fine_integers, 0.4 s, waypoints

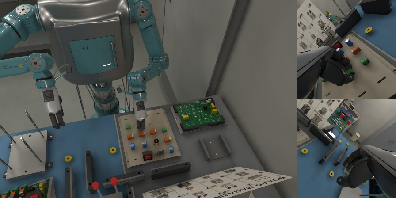R 445 -157 198, 0 0 -100, 100 0 0, 34, tips 15 23 124, 21 71 125, 4 71 125. L 418 151 19, 0 0 -100, -100 0 0, 13, tips 15 -33 124, 24 -61 125, 7 -60 126. Base. Camera 1000 47 892, -63 16 -76, 23 97 1
44468,-15731,19761,-22156,-22258,-21,3372,1528,2253,12447,2101,7125,12526,416,7125,12517,41825,15122,1877,22232,-22184,3,1304,1485,-3258,12437,2419,-6118,12550,675,-6007,12575,0,0,0

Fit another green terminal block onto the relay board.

44471,-15729,19763,-22156,-22259,-21,3369,1590,2211,12453,2098,7120,12528,418,7134,12560,41836,15240,2676,22233,-22183,2,0,1576,-3969,12240,2349,-5688,12493,591,-5514,12431,1,0,0
